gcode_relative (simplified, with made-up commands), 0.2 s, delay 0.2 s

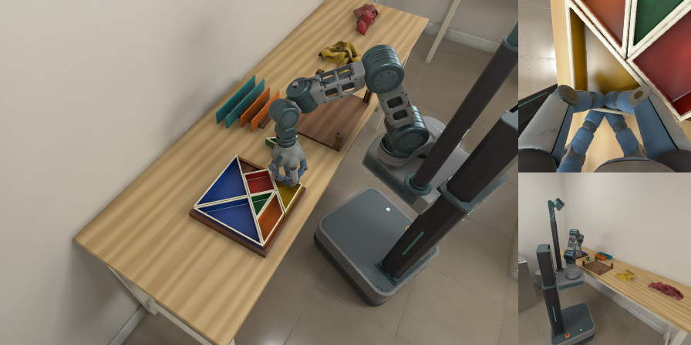R 197 508 47, -26 -1 -97, 91 -34 -24, 6, tips 0 -12 156, 12 0 157, 0 13 156, -12 0 156. Base. Camera -268 990 963, 48 -36 -80, -58 -82 2

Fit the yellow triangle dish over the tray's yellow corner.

G91 G1 X0.0 Y0.0 Z0.0 A0.0 B0.0 C0.0 S10.1
M100 (thumb) 0.0 -22.4 12.2
M100 (index) 34.4 3.0 23.2
M100 (middle) 0.0 32.9 22.2
M100 (ring) -33.4 3.0 21.2
